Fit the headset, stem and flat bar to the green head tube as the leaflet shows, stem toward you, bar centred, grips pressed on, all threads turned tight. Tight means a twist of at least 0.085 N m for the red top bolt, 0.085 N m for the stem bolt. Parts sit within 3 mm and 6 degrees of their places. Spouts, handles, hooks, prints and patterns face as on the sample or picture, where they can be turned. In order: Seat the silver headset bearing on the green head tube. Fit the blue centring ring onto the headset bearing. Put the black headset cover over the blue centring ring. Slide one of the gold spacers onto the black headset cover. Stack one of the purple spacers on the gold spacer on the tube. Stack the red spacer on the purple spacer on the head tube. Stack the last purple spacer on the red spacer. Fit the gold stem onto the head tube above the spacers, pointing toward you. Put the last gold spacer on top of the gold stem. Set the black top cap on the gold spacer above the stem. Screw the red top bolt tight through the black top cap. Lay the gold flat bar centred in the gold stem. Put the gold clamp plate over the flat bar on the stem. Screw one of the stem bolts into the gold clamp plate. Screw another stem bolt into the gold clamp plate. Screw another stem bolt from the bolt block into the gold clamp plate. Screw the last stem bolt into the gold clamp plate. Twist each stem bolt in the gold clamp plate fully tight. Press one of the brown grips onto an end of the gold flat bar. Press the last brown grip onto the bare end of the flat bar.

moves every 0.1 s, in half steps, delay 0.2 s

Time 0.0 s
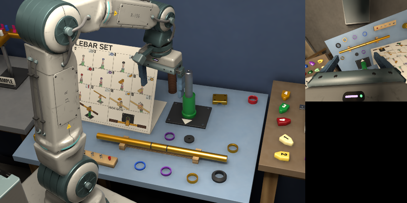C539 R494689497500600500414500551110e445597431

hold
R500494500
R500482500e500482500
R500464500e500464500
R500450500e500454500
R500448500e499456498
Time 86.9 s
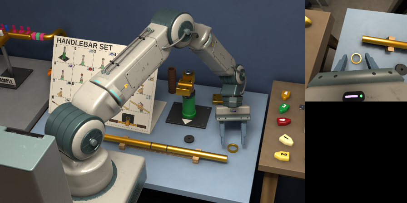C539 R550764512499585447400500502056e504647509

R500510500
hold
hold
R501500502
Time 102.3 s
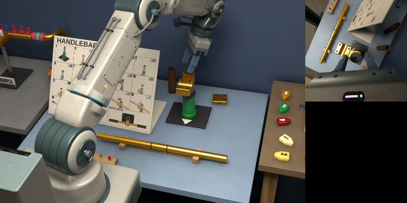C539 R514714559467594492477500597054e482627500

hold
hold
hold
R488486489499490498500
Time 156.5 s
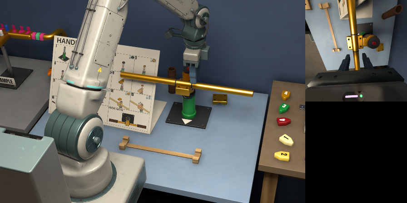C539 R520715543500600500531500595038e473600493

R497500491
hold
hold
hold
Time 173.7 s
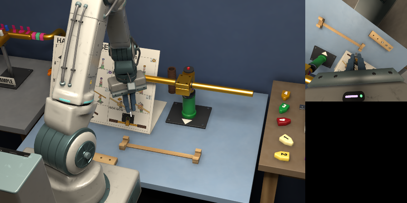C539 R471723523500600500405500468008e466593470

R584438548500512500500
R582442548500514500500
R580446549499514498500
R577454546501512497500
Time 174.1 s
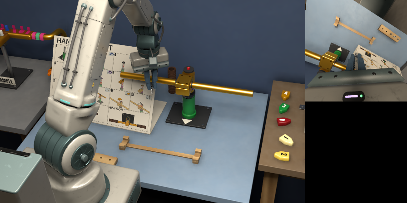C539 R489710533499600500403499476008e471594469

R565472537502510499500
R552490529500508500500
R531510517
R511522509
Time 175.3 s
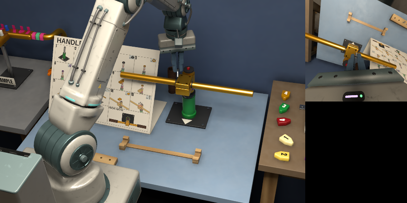C539 R506707543500600500401500485008e478600474

R499520498
R497516499
R500510500
R500504500
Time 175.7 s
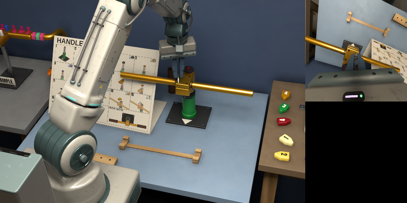C539 R506712543500600500401500485008e479602476

hold
hold
R500508500
R500518500
R500522500
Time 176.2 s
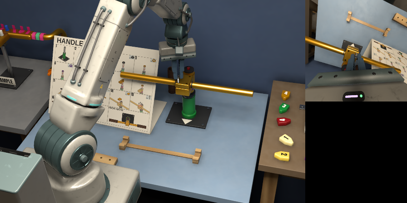C539 R506713543500600500401500485008e479602476

R500518500
R500510500
hold
hold
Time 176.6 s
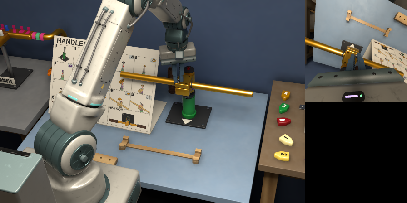C539 R506716543500600500401500485008e480603477

R502504499500550500500
R502504499500600500500
R500502500500624500500
R500502500500624500500
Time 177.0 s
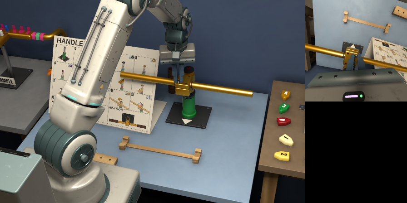C539 R506716542500600500402500518008e478603479

R500502500502626499500
R500502500502626499500
R500502500500626500500
R501502502500626500500
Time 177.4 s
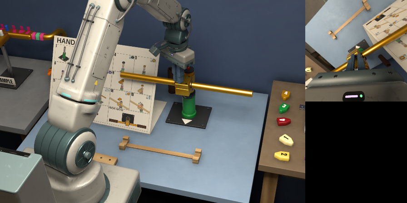C539 R506716542500600501452500588008e470602483

R501502502500626500500
R501502502500626500500
R501502502500626500500
R501502502500626500500e471508520
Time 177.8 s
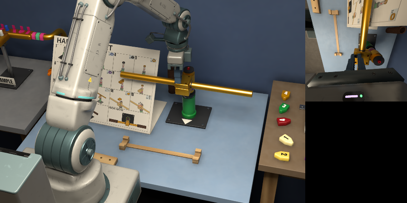C539 R506716542500600500538500592008e463603487

R501502502500626500500
R503502503500626500500
R503498503499626498500
R501494504501626497500
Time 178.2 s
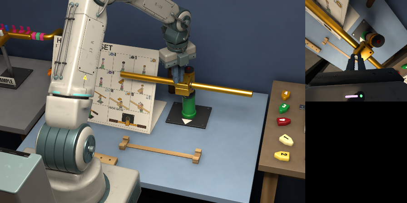C539 R506716542499600500592501539008e459604490

R501490504501626497500
R501488502502618499500
R500490500500576500500
R500492500
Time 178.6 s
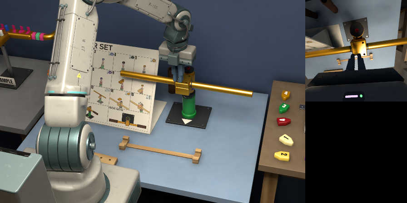C539 R506715543500600500588500452008e451607495

hold
hold
R500494500502500499510
R500494500502500499509
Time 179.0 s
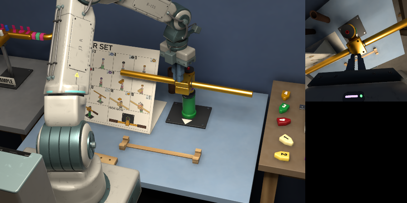C539 R506715543500600499575500434008e448608497

R499496498
hold
R500502500500474500500
R499500498500430500500
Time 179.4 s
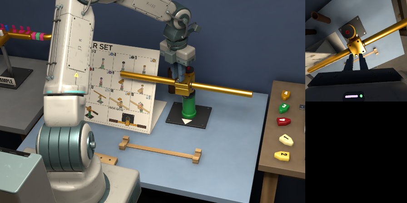C539 R507714543500600500575500434017e448608496

R502498499500396500500
R500498500500382500500
R500498500499380498500
R500500500499382498500
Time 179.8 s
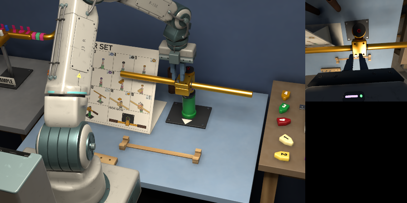C539 R507714543500600500598500481017e451606494

R500500500500382500500
R500500500498382501500
R500502500498380501500
R500502500500380500500
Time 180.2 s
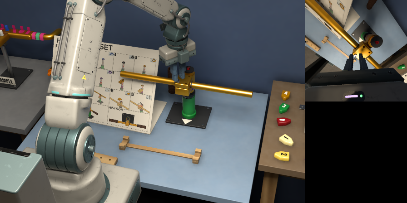C539 R507714543500600500572500569017e459603489

R500500500500382500500
R500500500500382500500e537496477
R500500500500382500500
R502502499500382500500
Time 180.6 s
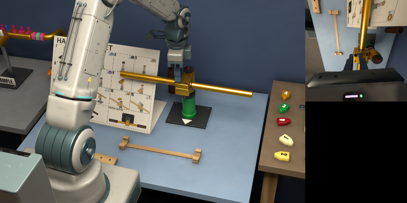C539 R506714543500600500496500600017e466602485

R500502500498382501500
R498502501498380501500
R500500500500380500500
R501500497500382500500
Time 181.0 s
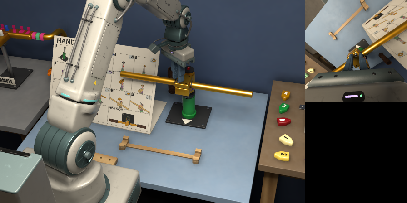C539 R506715543500600500422500563017e473602481

R500502500500382500500
R501502502497382499500
R500502500499382498500
R500500500500382500500
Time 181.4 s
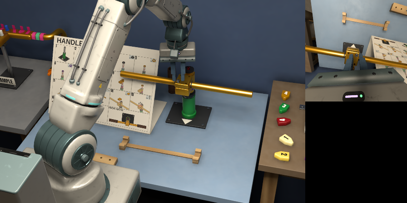C539 R506715543500600500402500483017e479603477

R500500500498380501500
R500502500498380501500e542514480
R500502500500382500500
R502500499500382500500
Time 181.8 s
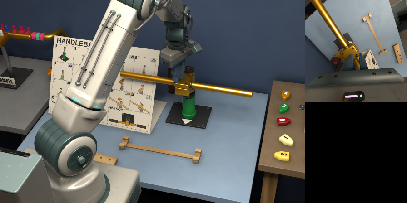C539 R506715543500600500440500420017e484604475

R500502500498382501500
R498502501498382501500
R500502500500382500500
R499502498500380500500
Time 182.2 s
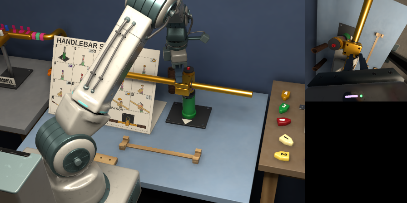C539 R506715543500600500520500402017e492607471

R499504498498380501500
R500506500498382501500
R501504502500408500500
R500502500500452500500
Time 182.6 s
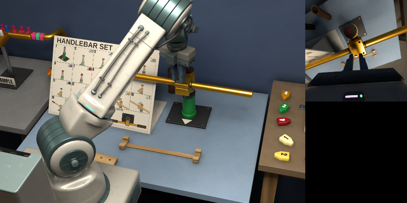C539 R506716543500600499587499450017e499612467

hold
hold
hold
hold
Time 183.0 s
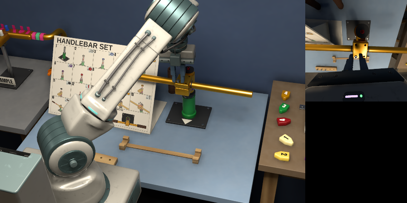C539 R506716543500600500598500480017e503614466

R497500499500500500483
R496500499
hold
hold
R500500500501508502500
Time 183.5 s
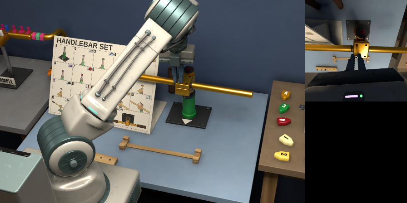C539 R506716543501600500598499480009e503614466

R500500500501548502500
R500498500500590500500
R500498500500614500500
R500498500502618499500e469480515
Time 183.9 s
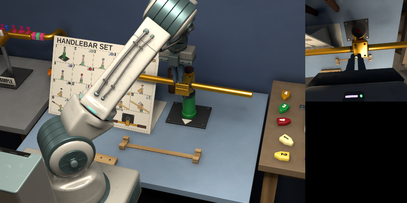C539 R506716543500600500591500459009e502613466

R499498498502618499500
R499500498500618500500
R500498500500620500500
R500498500499620498500
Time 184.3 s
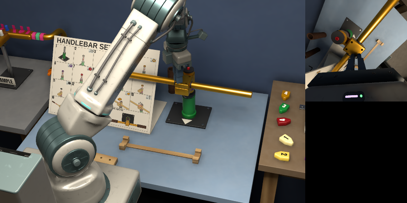C539 R506716543499600500520501402009e494608470

R502498499499618498500
R502500499500618500500
R502500499500618500500
R501500502500620500500
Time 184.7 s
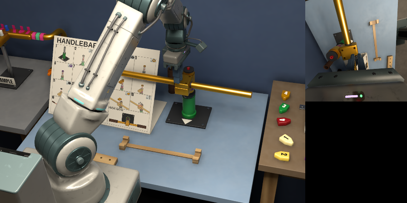C539 R506716543500600500448500414009e488606473

R501500502500620500500
R501500504502618499500
R503500503502618499500
R503498503501618497500
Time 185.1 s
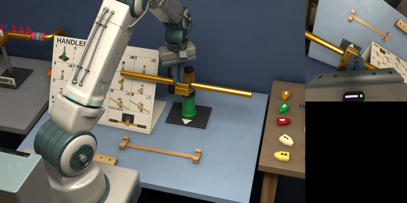C539 R506716542499600500400499493009e479603478

R503500503501618497500
R503500501502618499500
R503500501502620499500
R503500501500620500500
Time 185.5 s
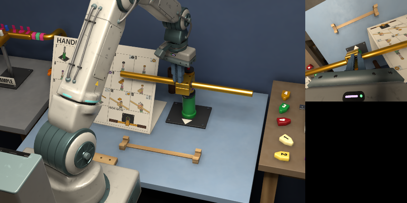C539 R506716542500600500422500562009e474603481

R501500502500618500500
R501500502502618499500
R501500502502618499500
R501500502500618500500e472504518
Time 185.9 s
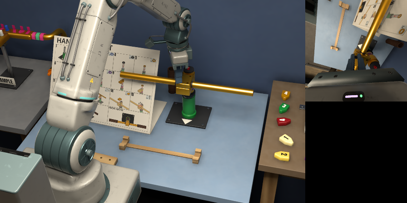C539 R506716542500600500495500600009e467603485

R500500500500620500500
R500500500500620500500
R500500500500618500500
R500498500500618500500
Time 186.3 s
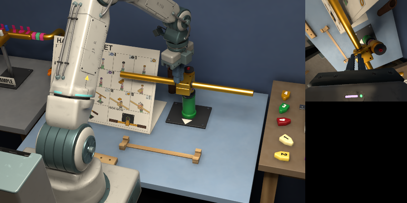C539 R507716543500600500572500569009e461604489

R500498500500618500500
R499498498500618500500
R499498498500618500500
R499498498500612500500
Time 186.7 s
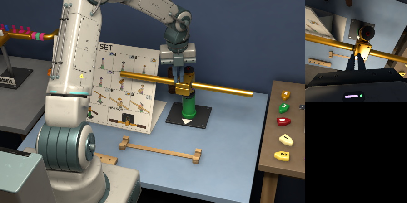C539 R507716543500600500600500492009e454606494

R500498500500572500500
R500498500499528498500
hold
R499498498500500500500
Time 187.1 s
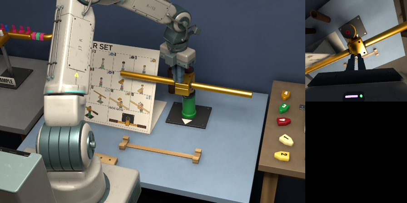C539 R506716543500600500575500434009e448609498

R499498498500500500510
R500498500500500500508
hold
hold
